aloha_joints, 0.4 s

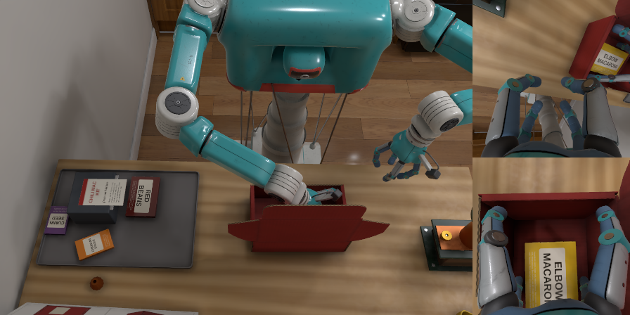R joints 86 27 -84 77 -75 52 -76, 499 41 867, -1 48 -87, 72 -61 -34, 126, tips 0 -83 117, 83 0 117, 0 83 117, -83 0 117. L joints 67 67 -50 123 -88 85 45, 406 212 968, 11 -22 -97, 90 -39 19, 45, tips 0 29 123, 29 0 123, 0 -29 123, -29 0 123. Torso joints 404. Base. Camera 944 -151 1899, -51 -2 -86, -3 100 0
[1.173, 1.173, -0.872, 2.146, -1.528, 1.492, 0.784, 0.36, 0.000, 0.029, 0.123, 0.029, 0.000, 0.123, 0.000, -0.029, 0.123, -0.029, 0.000, 0.123, 1.503, 0.479, -1.471, 1.344, -1.313, 0.899, -1.329, 1.00, 0.000, -0.083, 0.117, 0.083, 0.000, 0.117, 0.000, 0.083, 0.117, -0.083, 0.000, 0.117, 0.404, 0.000, 0.000, 0.000]

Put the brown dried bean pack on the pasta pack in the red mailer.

[1.173, 1.173, -0.872, 2.146, -1.528, 1.492, 0.784, 0.36, 0.000, 0.029, 0.124, 0.030, 0.000, 0.123, 0.000, -0.030, 0.123, -0.029, 0.000, 0.123, 1.622, 0.651, -1.438, 1.498, -1.241, 1.024, -1.118, 0.96, 0.000, -0.067, 0.123, 0.065, 0.000, 0.123, 0.000, 0.066, 0.124, -0.064, 0.000, 0.123, 0.404, 0.000, 0.000, 0.000]
